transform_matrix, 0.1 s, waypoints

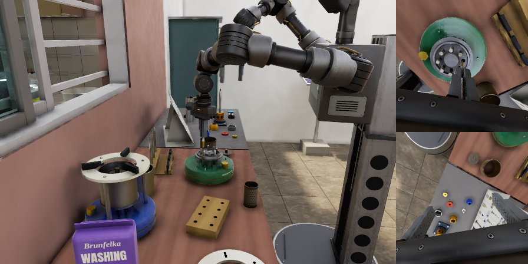R 500 -134 352, 0 0 -100, 62 78 0, 110. L 561 187 172, -1 0 -100, 81 -59 -1, 5. Base. Camera 299 1251 542, 24 -92 -31, -97 -26 0
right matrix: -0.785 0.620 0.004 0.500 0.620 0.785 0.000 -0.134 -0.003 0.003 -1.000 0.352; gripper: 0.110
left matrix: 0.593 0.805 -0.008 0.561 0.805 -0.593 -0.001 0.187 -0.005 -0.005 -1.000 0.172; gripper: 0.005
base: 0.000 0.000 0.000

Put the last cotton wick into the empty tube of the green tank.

right matrix: -0.785 0.620 0.004 0.500 0.620 0.785 0.000 -0.133 -0.003 0.002 -1.000 0.352
left matrix: 0.601 0.799 -0.003 0.563 0.799 -0.601 -0.007 0.183 -0.008 0.001 -1.000 0.161; gripper: 0.000
